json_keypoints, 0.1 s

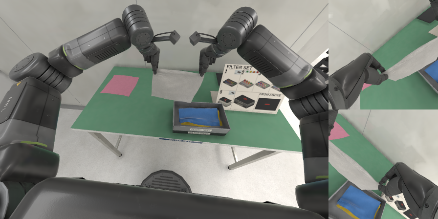R 535 -118 332, 0 0 -100, 99 14 0, 0, tips 15 34 125, 18 46 124, 6 45 63, -10 43 56, -22 42 51. L 525 96 333, 0 0 -100, -100 4 0, 0, tips 15 -37 125, 17 -52 126, 7 -45 63, -10 -43 56, -22 -41 51. Base. Head 6 52. Camera 70 6 628, 61 7 -79, 10 -99 0
{"right": {"points": [534.4, -118.1, 452.1, 524.6, -119.3, 332.0, 544.4, -116.5, 332.1], "thumb": [14.7, 33.7, 124.6], "index": [17.9, 45.6, 123.8], "middle": [6.3, 45.1, 62.7], "ring": [-9.7, 43.3, 55.7], "little": [-21.8, 41.7, 50.6]}, "left": {"points": [525.6, 96.0, 453.1, 515.5, 96.3, 333.1, 535.5, 95.6, 333.1], "thumb": [15.1, -37.3, 125.1], "index": [16.5, -51.8, 125.7], "middle": [6.5, -45.0, 62.9], "ring": [-9.9, -43.0, 55.9], "little": [-21.9, -41.4, 51.1]}, "base": [0.0, 0.0, 0.000], "head": [0.104, 0.906]}

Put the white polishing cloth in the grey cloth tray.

{"right": {"points": [535.3, -117.6, 451.6, 525.5, -119.0, 331.6, 545.3, -116.2, 331.6], "thumb": [17.0, 56.8, 116.3], "index": [20.9, 27.0, 113.6], "middle": [6.3, 44.3, 62.9], "ring": [-9.9, 43.6, 55.5], "little": [-21.4, 41.7, 50.6]}, "left": {"points": [526.6, 97.1, 452.7, 516.1, 97.2, 332.8, 536.7, 96.5, 332.7], "thumb": [17.7, -61.7, 115.2], "index": [21.3, -27.3, 115.1], "ring": [-10.8, -42.7, 56.2], "little": [-21.2, -40.6, 51.8]}, "base": [-1.3, -48.8, 0.000], "head": [0.107, 0.905]}
